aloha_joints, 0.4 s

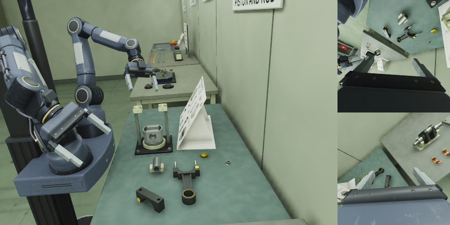R joints 57 -42 -5 136 38 42 126, 252 -397 325, 73 -18 -66, -46 -84 -29, 110. L joints -16 -4 0 120 28 48 123, 353 46 346, 21 -70 -68, 85 48 -24, 110. Torso joints 493. Base. Camera 472 -968 631, -2 93 -37, 100 -1 -8
[-0.284, -0.067, -0.001, 2.091, 0.495, 0.835, 2.145, 1.00, 0.992, -0.731, -0.096, 2.372, 0.664, 0.738, 2.196, 1.00, 0.493, 0.000, 0.000, 0.000]

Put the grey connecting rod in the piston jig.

[-0.393, 0.214, 0.071, 1.959, 0.245, 0.702, 2.315, 0.60, 0.992, -0.730, -0.096, 2.372, 0.664, 0.738, 2.196, 1.00, 0.493, 0.000, 0.000, 0.000]
